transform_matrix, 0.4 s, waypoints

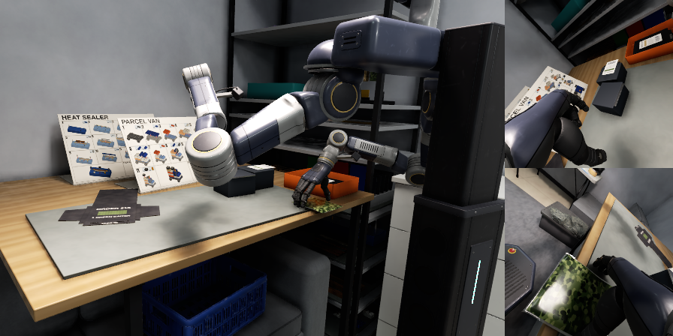R 366 -8 16, 0 0 -100, -21 98 0, 96, tips 15 -24 116, 21 120 115, 3 119 118, -12 118 115, -27 113 96. L 469 327 221, 14 -10 -99, -80 57 -17, 50, tips 15 -2 125, 15 -92 126, 6 -44 74, -10 -41 66, -22 -39 59. Base. Camera -524 741 363, 86 -48 -20, -48 -88 4
right matrix: -0.977 -0.212 0.000 0.366 -0.212 0.977 0.002 -0.008 0.000 0.002 -1.000 0.016; gripper: 0.096; thumb: 0.015 -0.024 0.116; index: 0.021 0.120 0.115; middle: 0.003 0.119 0.118; ring: -0.012 0.118 0.115; little: -0.027 0.113 0.096
left matrix: -0.579 -0.803 0.142 0.469 -0.815 0.571 -0.097 0.327 -0.004 -0.172 -0.985 0.221; gripper: 0.050; thumb: 0.015 -0.002 0.125; index: 0.015 -0.092 0.126; middle: 0.006 -0.044 0.074; ring: -0.010 -0.041 0.066; little: -0.022 -0.039 0.059
base: 0.000 0.000 0.000

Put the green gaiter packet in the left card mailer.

right matrix: -0.977 -0.212 -0.026 0.335 -0.212 0.977 -0.008 -0.014 0.027 -0.002 -1.000 0.021; index: 0.021 0.118 0.117; middle: 0.004 0.119 0.118; little: -0.028 0.115 0.094
left matrix: -0.579 -0.803 0.143 0.469 -0.815 0.571 -0.096 0.327 -0.004 -0.172 -0.985 0.221; index: 0.015 -0.091 0.126; little: -0.021 -0.039 0.059
